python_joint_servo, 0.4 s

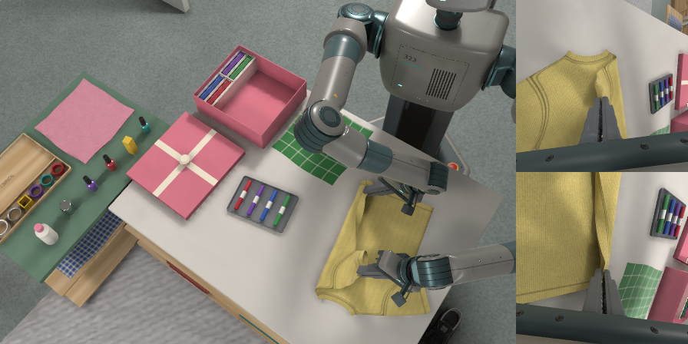R joints 106 -3 -114 110 -72 96 -72, 426 -42 39, -1 -59 -81, -3 -81 59, 3. L joints 79 30 -76 86 102 -69 49, 675 28 69, -1 -59 -81, -4 -81 59, 3. Torso joints 591. Base. Camera 1136 56 1527, -38 -26 -89, -42 90 -8
right.servo_j([1.843, -0.059, -1.997, 1.913, -1.252, 1.670, -1.263])
right.gripper.move(0.003)
left.servo_j([1.377, 0.532, -1.319, 1.508, 1.777, -1.208, 0.858])
left.gripper.move(0.003)
torso.move(0.591)
base.move(0.000, 0.000, 0.000)

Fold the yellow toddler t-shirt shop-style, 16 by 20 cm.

right.servo_j([1.813, -0.139, -2.044, 1.833, -1.229, 1.730, -1.267])
right.gripper.move(0.000)
left.servo_j([1.272, 0.581, -1.275, 1.494, 1.814, -1.141, 0.737])
left.gripper.move(0.001)
